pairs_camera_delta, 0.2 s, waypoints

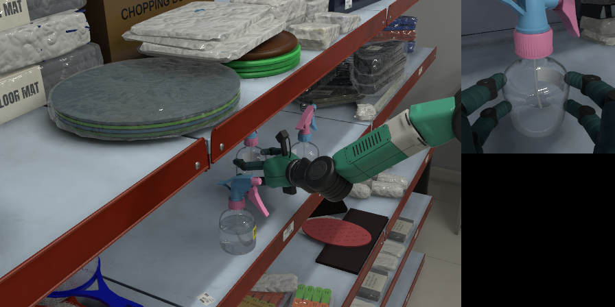R 55 25 1308, -56 -10 82, 81 -28 52, 63, tips 18 -42 147, 18 37 146, -18 38 146, -18 -41 146. Camera 666, -3 -90 -44

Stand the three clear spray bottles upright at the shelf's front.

position x=+19 y=+16 z=-34 rotation rx=-0.1 ry=-3.3 rz=-1.9 grip=-15 thumb thumb_x=+0 thumb_y=+10 thumb_z=-1 index index_x=+0 index_y=-14 index_z=-3 middle middle_x=+0 middle_y=-14 middle_z=-2 ring ring_x=+0 ring_y=+15 ring_z=-2
